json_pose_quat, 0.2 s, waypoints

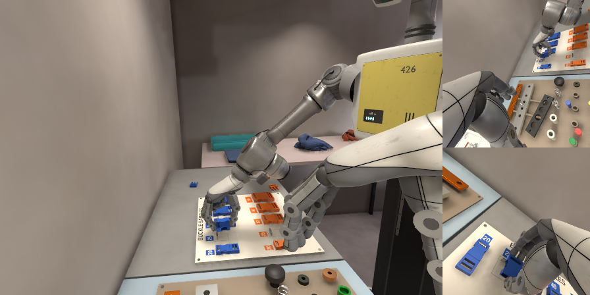R 618 -90 849, -1 -1 -100, 97 -23 0, 34, tips 14 23 134, 26 74 135, 7 74 135, -11 47 60. L 603 344 1065, 0 0 -100, -50 86 0, 104, tips 9 10 133, 25 -112 135, 6 -113 135, -11 -113 131. Base. Camera 789 488 1224, -29 -93 -23, -95 30 -4
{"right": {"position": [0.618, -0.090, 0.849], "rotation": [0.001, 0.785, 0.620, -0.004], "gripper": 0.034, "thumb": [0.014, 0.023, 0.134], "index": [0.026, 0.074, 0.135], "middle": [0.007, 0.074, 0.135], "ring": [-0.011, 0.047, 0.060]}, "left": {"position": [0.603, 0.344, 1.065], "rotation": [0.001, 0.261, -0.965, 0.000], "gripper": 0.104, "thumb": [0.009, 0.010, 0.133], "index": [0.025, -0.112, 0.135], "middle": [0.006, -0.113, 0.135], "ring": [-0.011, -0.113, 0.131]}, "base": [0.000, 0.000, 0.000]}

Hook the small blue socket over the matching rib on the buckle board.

{"right": {"position": [0.623, -0.084, 0.841], "rotation": [0.000, 0.785, 0.619, 0.001], "gripper": 0.020, "thumb": [0.015, 0.036, 0.132], "index": [0.025, 0.069, 0.134], "middle": [0.007, 0.068, 0.133], "ring": [-0.011, 0.046, 0.061]}, "left": {"position": [0.602, 0.343, 1.066]}}
